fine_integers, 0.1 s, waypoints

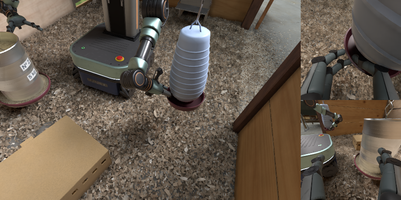R 246 -391 326, 41 89 -19, 91 -41 6, 126, tips 0 -75 146, 12 74 147, -12 74 147. L 269 437 246, -59 47 -65, 47 86 20, 6, tips 0 11 140, 12 -21 146, -12 -4 142. Camera 817 533 825, -62 -20 -76, -37 93 6
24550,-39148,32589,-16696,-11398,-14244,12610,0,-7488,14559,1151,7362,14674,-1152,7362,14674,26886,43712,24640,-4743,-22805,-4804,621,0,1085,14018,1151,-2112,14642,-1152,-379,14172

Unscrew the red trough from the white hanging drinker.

24551,-39152,32578,-16753,-11199,-14205,12610,0,-7487,14559,1152,7360,14675,-1151,7360,14675,26004,43665,24737,-5959,-22621,-5321,0,0,150,13542,1152,-2100,14648,-1151,888,13512
